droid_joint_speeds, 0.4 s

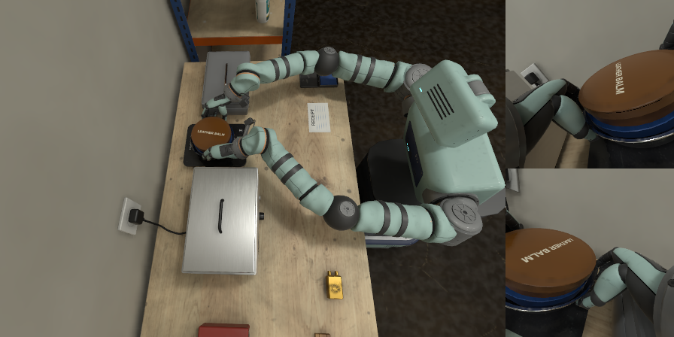R joints 107 44 -62 49 -114 55 -153, 822 -114 51, 18 48 -86, 98 -7 16, 33, tips 6 9 104, 10 72 105, 6 37 61. L joints 116 28 -74 52 65 -73 105, 810 11 52, 41 -17 -90, -88 -33 -34, 33, tips 5 -8 104, 11 -72 105, 5 -37 61. Torso joints 98. Camera 635 378 832, 5 -38 -92, -100 -2 -5

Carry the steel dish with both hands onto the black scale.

[-0.03, -0.02, 0.00, -0.02, 0.01, -0.04, -0.01, 0.62, 0.000, 0.000, 0.000, 0.000, 0.000, 0.000, 0.000, 0.000, 0.000, -0.03, -0.03, -0.01, -0.04, -0.04, 0.04, -0.01, 0.62, 0.000, 0.000, 0.000, 0.000, 0.000, 0.000, 0.000, 0.000, 0.000, 0.000]
